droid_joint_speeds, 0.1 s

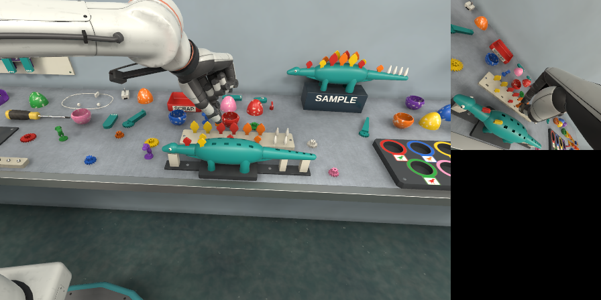R joints 66 -1 100 17 50 -87, 373 -512 141, -1 -36 -93, 97 -24 8, 0, tips 21 58 176, 23 76 178, 9 62 91, -14 59 80, -31 60 72. Torso joints 261. Base. Camera -174 -465 491, 75 -10 -65, -12 -99 1

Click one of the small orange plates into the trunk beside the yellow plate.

[0.10, -0.23, 0.36, 0.15, -0.07, -0.19, 1.00, 0.000, 0.000, 0.000, 0.000, 0.000, 0.000, 0.000, 0.000, 0.000, 0.000, 0.000, 0.000, 0.000, 0.000, 0.000, 0.000, 0.000, 0.000, 0.00]
